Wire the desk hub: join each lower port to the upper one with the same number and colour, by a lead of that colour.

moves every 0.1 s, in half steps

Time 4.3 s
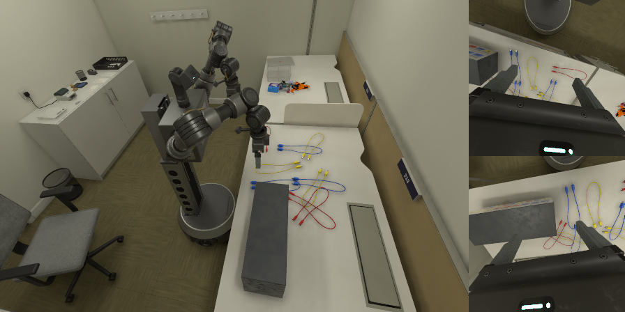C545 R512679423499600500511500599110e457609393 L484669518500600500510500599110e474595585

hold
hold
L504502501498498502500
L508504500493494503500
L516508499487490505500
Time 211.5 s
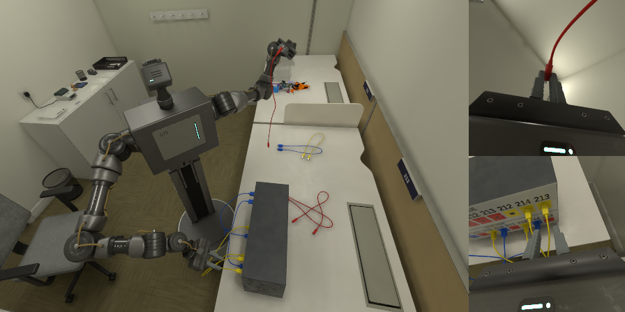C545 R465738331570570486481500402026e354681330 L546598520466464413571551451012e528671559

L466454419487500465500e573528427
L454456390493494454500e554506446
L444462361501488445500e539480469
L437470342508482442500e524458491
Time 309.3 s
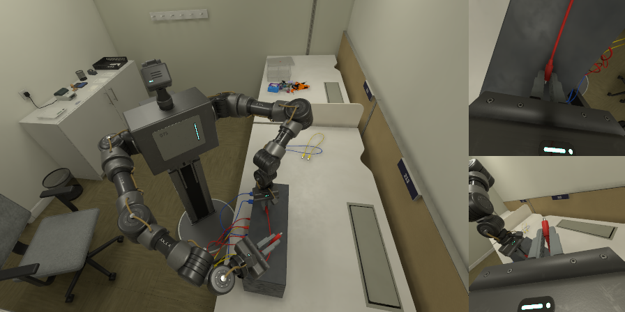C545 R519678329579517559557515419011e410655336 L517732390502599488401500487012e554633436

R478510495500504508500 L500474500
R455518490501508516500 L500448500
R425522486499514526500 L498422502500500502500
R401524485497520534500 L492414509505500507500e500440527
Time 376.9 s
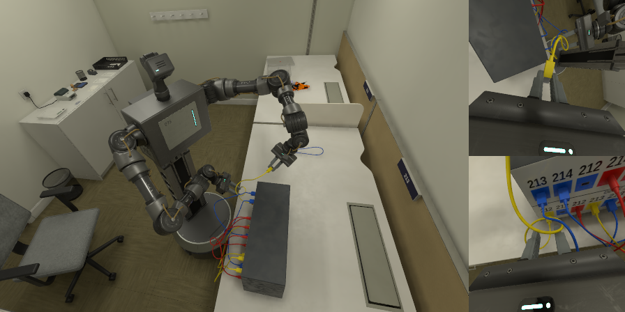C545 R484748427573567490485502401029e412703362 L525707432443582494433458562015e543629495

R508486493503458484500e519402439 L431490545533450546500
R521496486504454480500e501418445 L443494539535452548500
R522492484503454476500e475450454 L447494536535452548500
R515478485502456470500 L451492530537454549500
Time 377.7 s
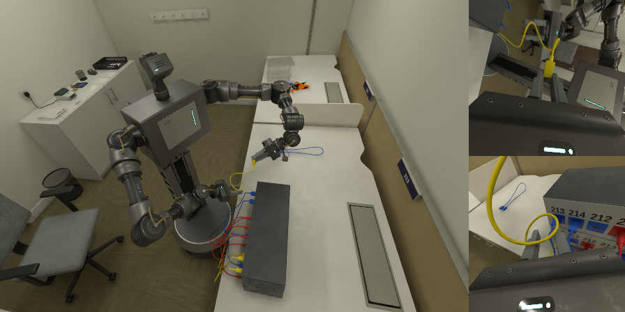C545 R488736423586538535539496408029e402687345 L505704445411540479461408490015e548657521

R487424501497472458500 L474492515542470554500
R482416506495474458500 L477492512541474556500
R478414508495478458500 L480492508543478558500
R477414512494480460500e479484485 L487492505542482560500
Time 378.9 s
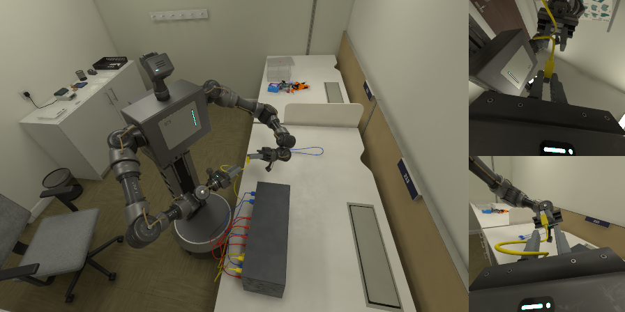C545 R488704433580493560553461425029e401684343 L501699446415462463552457426015e532699533

hold
R500500500
hold
hold
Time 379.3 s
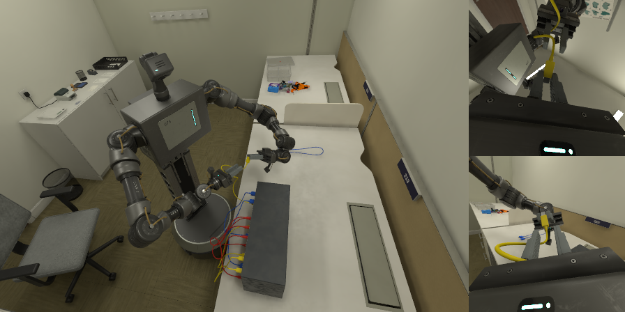C545 R489704434580493560553461425029e402684344 L500699446416459464552460424015e532700532

hold
hold
R496498501 L496496501
R493496503 L494494501
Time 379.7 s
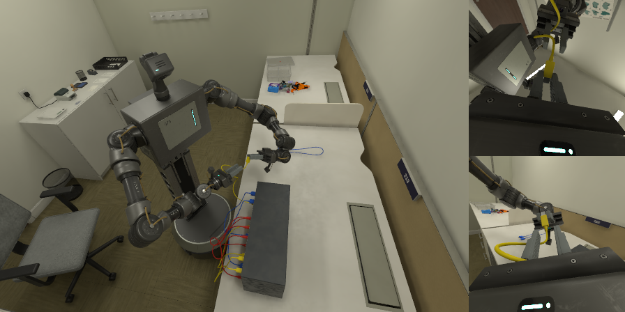C545 R489704434580493560553461425029e402684344 L500699446416459464552460425015e531700532

L493496503
hold
hold
hold
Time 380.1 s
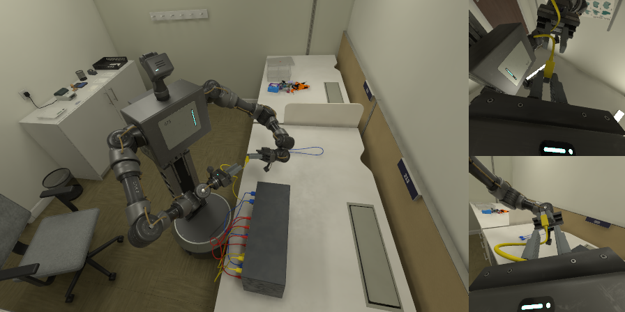C545 R488703434580494560553461425029e402684344 L500698446416459464552460425015e531701533

R516506514500500498500
R533510525501500496500
R547512537501500494500
R547508537501500494500
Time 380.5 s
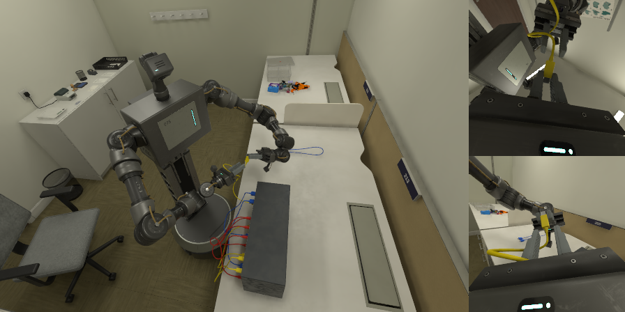C545 R492704437580492560553461425029e407688348 L499698446416459464552460425015e531701533

R542506533
R533500525
R519498514e524496513
hold
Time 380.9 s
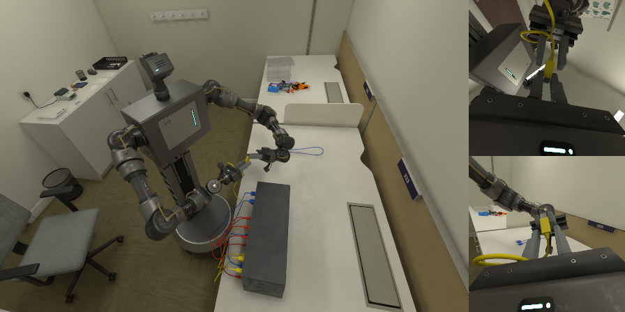C545 R500705443579490560552460425029e413690353 L500699446416459464552460425015e531701533

hold
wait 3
R500498500500500500471
hold
hold
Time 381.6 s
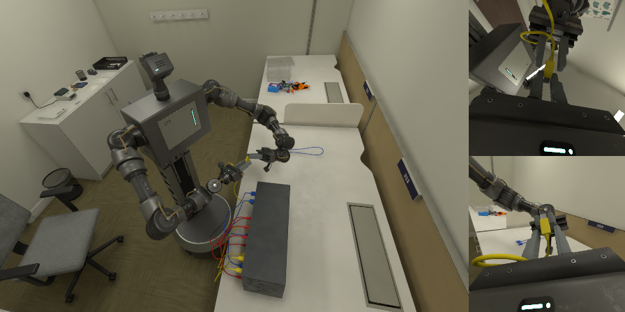C545 R500705443579490560552460425029e414689353 L500699446416459464552460425015e531700533

hold
hold
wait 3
L500500500502500500512
hold
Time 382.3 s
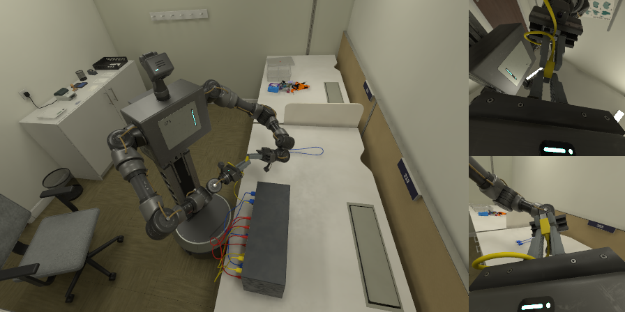C545 R500705443579490560552460425015e414689353 L500699446416459464552460425015e531700533

hold
hold
L511504504
L530514513
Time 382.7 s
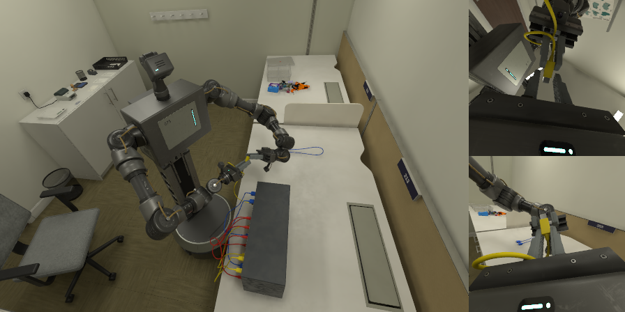C545 R500705443579490560552460425015e414689353 L500699446416459464552461424027e531700533

L546528524502496490500
L551540531509490475500
R502506488500502502500 L546552544515484458500
R505512468498508508500 L533558556521480447500
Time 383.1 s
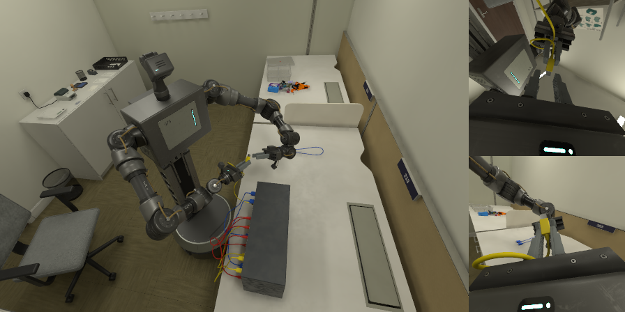C545 R501705443580490560552460424015e414689353 L509706452414473457551458425027e537689537

R509524439497514514500 L524562570525480442500
R510532414496520520500 L520562578525482442500
R510542394494528527500 L523562587525484442500
R508544385495532532500e463464462 L526560591524486444500
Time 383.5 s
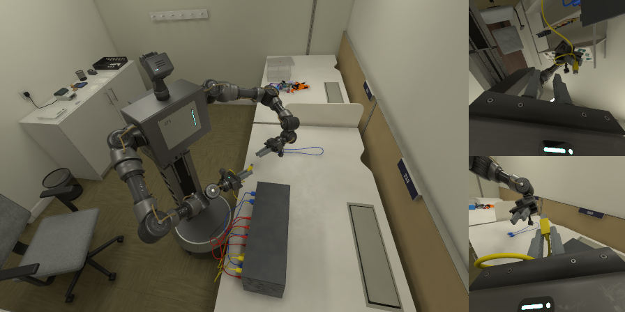C545 R503711428587502550547464419015e408686347 L514718466417513445543451424027e537677556

R501544380496536536500e463458462 L530558598526488444500
R492544382498538536500e462458465 L531554603526490446500
R482542384500538537500e458458467 L534550607526492446500
R473542386504538538500e460456469 L534548607526496446500
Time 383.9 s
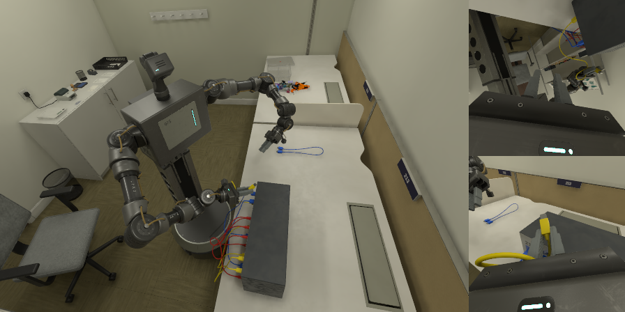C545 R502720405593524527533473410015e400678340 L520729486433550445531451418027e532664572

R462540388506538538500e458452469 L538544610526498446500
R454538388507540536500e457450470 L542542611525500448500
R443538392509538535500e454452474 L543540613525500450500
R435538394509536533500e450450475 L545540616527502450500
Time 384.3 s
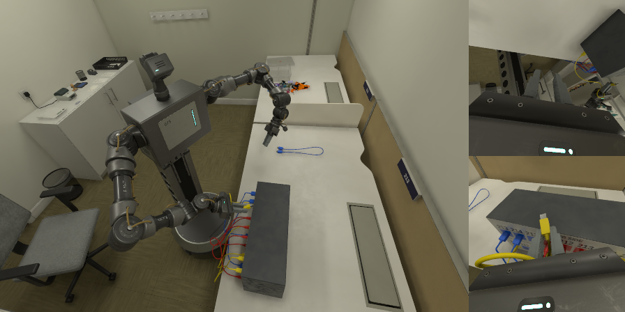C545 R493727384589545505514483402015e391670335 L528737507456578455516457411027e525654584

R427534401512534529500e447452479 L547536614527504450500
R422532404513534527500 L550534613527506450500
R418532407515534526500 L552534613527508449500
R414534414517532524500 L554536612529510449500
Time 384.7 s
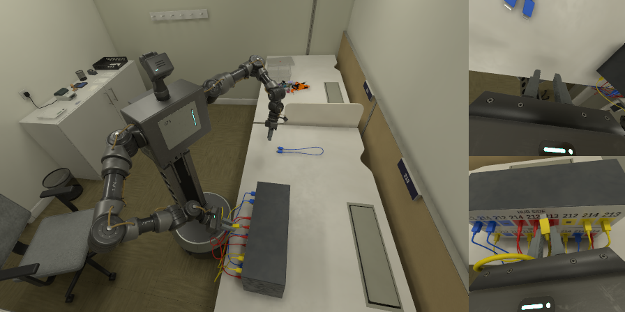C545 R478734365579561491494493400015e380661331 L537744529484594471500471404027e517646592

R437536431516528520500 L555538606529512449500
R479542453511520515500e506490499 L557542598531514449500
R522548472506510509500 L553550577528512455500
R545552483503504505500 L545566546522510464500
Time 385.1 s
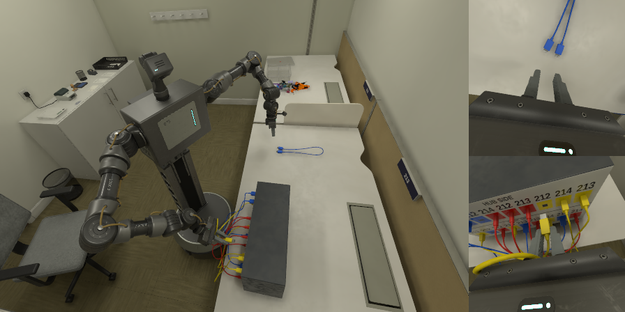C545 R471740356571569485481499402015e378660330 L546750547511599488487490401027e514642595

R549552490 L533570519513506476500
R544544493 L522566503
R529530496 L511546496
R513514499 L503524497
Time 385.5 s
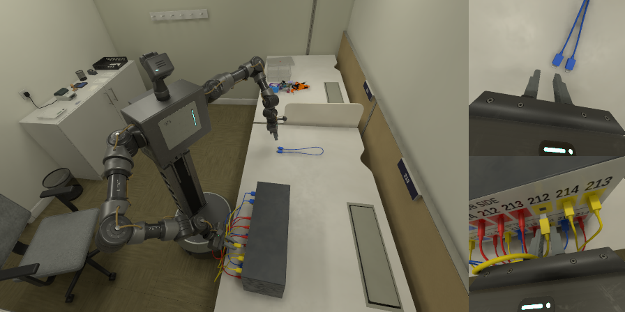C545 R480750353570570485479500402015e387665333 L552763551524597496483500402027e518649591

hold
hold
hold
R500500498
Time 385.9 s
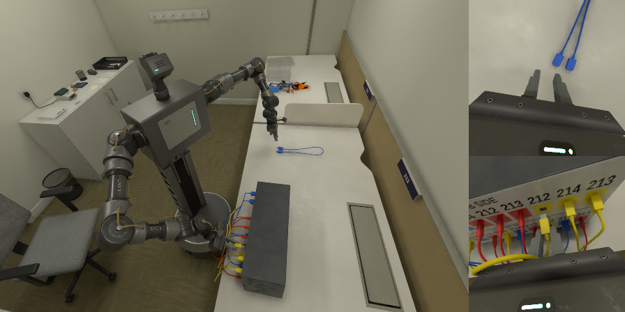C545 R481751353570570485480500402015e387666333 L552765550524597496483500401027e518650591

L502500498
hold
L500500498
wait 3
R502500500
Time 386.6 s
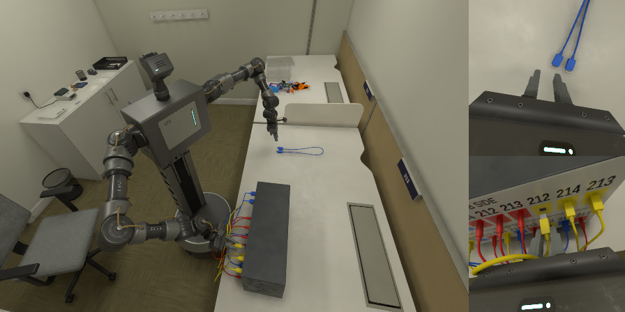C545 R481751353570570485480500402015e387666333 L553765550524597496483500401027e518650591

R511500498
R519500496
R526500495
R528500496
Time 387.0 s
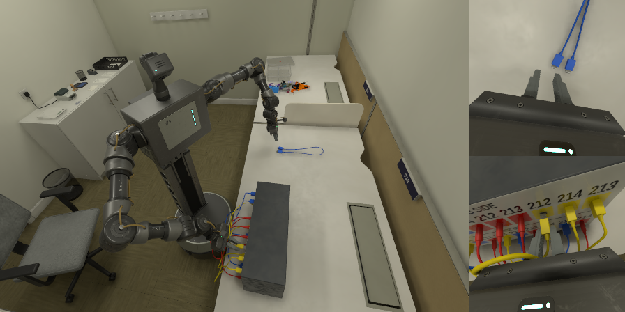C545 R483751353570570485480500402015e389666333 L553765550524597496483500401027e518650591

R528500494
R530498494
R528496496
R526496495
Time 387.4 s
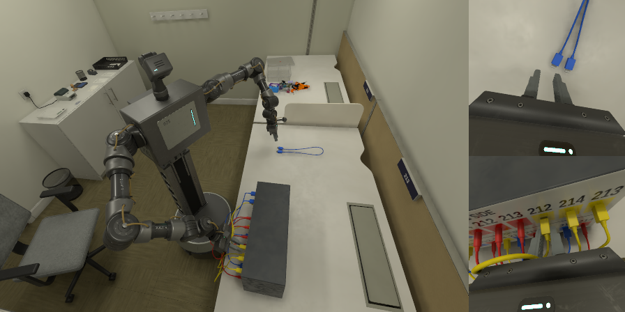C545 R486751352569571486480500402015e392666334 L552764550524597496483500402027e519650591

R526496495
R528494496499500496500 L504502501
R528494496
R528494496 L502502500
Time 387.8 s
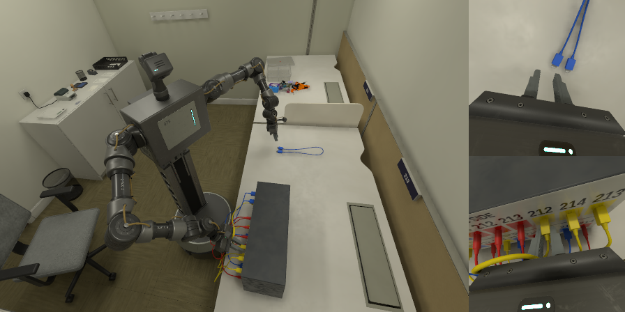C545 R487752352569571485479500402015e393666334 L552764550524597496483500402027e518650591

hold
R530494494
L507504497
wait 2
L504504499502500500500
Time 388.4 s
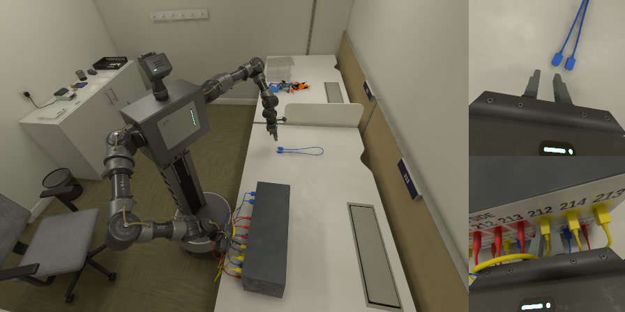C545 R487752352569571486480500402015e393666335 L552764550524597496483500401027e518650591

hold
hold
hold
R506498499498500498519
R504496499499500496500
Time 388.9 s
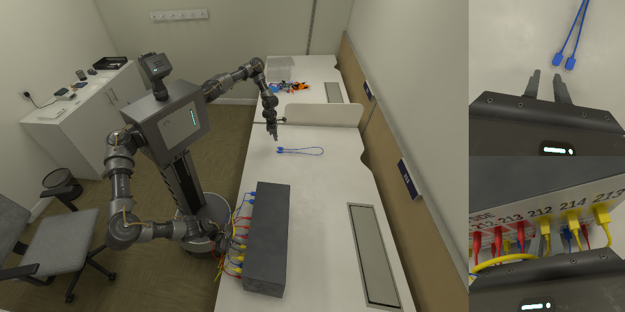C545 R487751352569571485480500402016e393666334 L552764550524597496483501401027e518650591

R504494501
R498498502 L500500500
R494496499 L498498498
R495498497 L500498498500502500500
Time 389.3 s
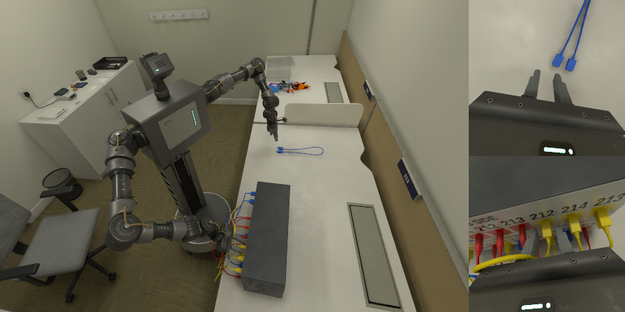C545 R488751352571569485480500402034e393666334 L553765550524597496483501401027e518650591

hold
hold
R502500502 L500500502
hold
